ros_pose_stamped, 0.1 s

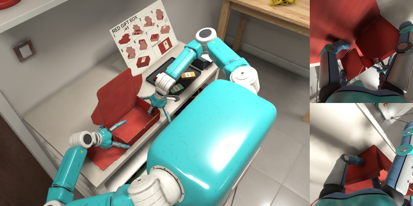R 377 -133 914, 22 12 -97, 0 99 12, 8, tips 0 -1 114, 98 0 106, 0 20 121, -92 0 113. L 404 98 921, -5 -72 -69, 100 -7 0, 126, tips 0 93 110, 41 0 122, 0 -76 123, -84 0 117. Base. Camera -148 447 1901, 43 -48 -76, -76 -65 -2
right_pose: {position: {x: 0.3765, y: -0.1325, z: 0.9144}, orientation: {x: 0.004, y: 0.992, z: 0.060, w: 0.109}}
right_gripper: {position: 0.0079}
right_thumb: {thumb_x: 0.0000, thumb_y: -0.0010, thumb_z: 0.1135}
right_index: {index_x: 0.0981, index_y: 0.0000, index_z: 0.1065}
right_middle: {middle_x: 0.0000, middle_y: 0.0203, middle_z: 0.1213}
right_ring: {ring_x: -0.0917, ring_y: 0.0000, ring_z: 0.1125}
left_pose: {position: {x: 0.4045, y: 0.0975, z: 0.9212}, orientation: {x: 0.673, y: 0.628, z: -0.284, w: 0.268}}
left_gripper: {position: 0.1261}
left_thumb: {thumb_x: 0.0000, thumb_y: 0.0927, thumb_z: 0.1103}
left_index: {index_x: 0.0413, index_y: 0.0000, index_z: 0.1216}
left_middle: {middle_x: 0.0000, middle_y: -0.0760, middle_z: 0.1229}
left_ring: {ring_x: -0.0838, ring_y: 0.0000, ring_z: 0.1174}
base: {forward: 0.0000, left: 0.0000, turn_left: 0.000}

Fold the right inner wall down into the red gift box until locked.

right_pose: {position: {x: 0.3752, y: -0.1273, z: 0.9147}, orientation: {x: 0.023, y: 0.992, z: 0.065, w: 0.110}}
right_gripper: {position: 0.0000}
right_thumb: {thumb_x: 0.0000, thumb_y: 0.0003, thumb_z: 0.1173}
right_index: {index_x: 0.0940, index_y: 0.0000, index_z: 0.1101}
right_middle: {middle_x: 0.0000, middle_y: 0.0049, middle_z: 0.1139}
right_ring: {ring_x: -0.0928, ring_y: 0.0000, ring_z: 0.1115}
left_pose: {position: {x: 0.4048, y: 0.0955, z: 0.9168}, orientation: {x: 0.670, y: 0.629, z: -0.289, w: 0.271}}
left_thumb: {thumb_x: 0.0000, thumb_y: 0.0914, thumb_z: 0.1111}
left_index: {index_x: 0.0520, index_y: 0.0000, index_z: 0.1231}
left_middle: {middle_x: -0.0010, middle_y: -0.0710, middle_z: 0.1257}
left_ring: {ring_x: -0.0837, ring_y: 0.0000, ring_z: 0.1175}
